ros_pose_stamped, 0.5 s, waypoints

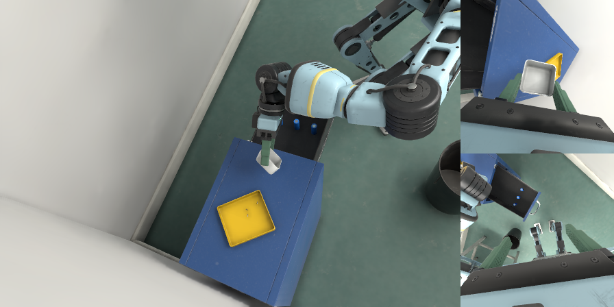R 431 29 1009, 0 0 -100, 0 -100 0, 110. L 657 306 706, 42 53 -73, 39 62 68, 59. Camera 710 678 1562, 4 -44 -90, -91 36 -22
right_pose: {position: {x: 0.4310, y: 0.0294, z: 1.0091}, orientation: {x: 1.000, y: 0.000, z: 0.000, w: 0.000}}
right_gripper: {position: 0.1100}
left_pose: {position: {x: 0.6574, y: 0.3064, z: 0.7060}, orientation: {x: 0.269, y: 0.891, z: 0.339, w: 0.136}}
left_gripper: {position: 0.0594}

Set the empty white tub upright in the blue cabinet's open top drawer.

right_pose: {position: {x: 0.4310, y: 0.0293, z: 1.0089}, orientation: {x: 1.000, y: 0.000, z: 0.000, w: 0.000}}
left_pose: {position: {x: 0.6081, y: 0.2706, z: 0.6905}, orientation: {x: 0.467, y: 0.829, z: 0.303, w: -0.062}}
left_gripper: {position: 0.0548}
